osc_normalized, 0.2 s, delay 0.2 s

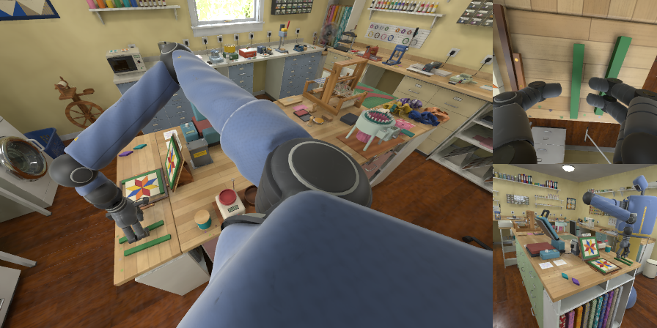R 604 -129 42, 0 -1 -100, -82 57 0, 41, tips 0 -33 159, 15 31 160, -15 31 160. Base. Head -63 47. Camera 92 -77 725, 30 -61 -73, -89 -45 0

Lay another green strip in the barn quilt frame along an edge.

[0.000, 0.000, 0.000, 0.000, 0.000, 0.000, 0.45, 0.000, 0.000, 0.000, 0.000, 0.000, 0.000, 0.000, 0.000, 0.000, 0.000, 0.000, 0.000, 0.000, 0.000]
